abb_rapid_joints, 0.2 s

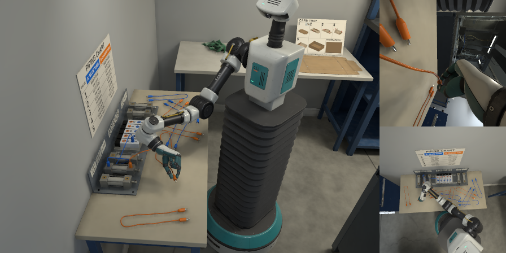R joints 45 -2 60 61 -107 -148, 566 -11 932, 41 68 -61, -86 52 0, 0, tips 15 37 124, 18 59 126, 6 44 63, -10 41 57, -22 41 51. Torso joints 399. Base. Camera 1092 662 1864, -53 -58 -61, -75 66 2
MoveAbsJ [44.5,-2.4,60.3,61.1,-106.5,-148.1], vmax, fine, tool0;
g_MoveTo 0.0;
Set_thumb [15.4,37.1,123.7];
Set_index [17.9,59.2,125.5];
Set_middle [6.1,44.2,63.1];
Set_ring [-10.0,41.3,56.8];
Set_little [-21.6,40.7,51.5];
Set_torso [399.3];
Set_base [0.0,0.0,0.0];

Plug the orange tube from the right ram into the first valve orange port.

MoveAbsJ [40.1,-1.3,77.0,59.9,-106.9,-130.1], vmax, fine, tool0;
Set_thumb [19.0,61.9,112.8];
Set_index [20.4,34.0,113.9];
Set_middle [6.1,45.2,62.3];
Set_ring [-10.0,42.3,55.9];
Set_little [-21.6,41.6,50.6];
Set_base [-0.2,-0.2,0.0];
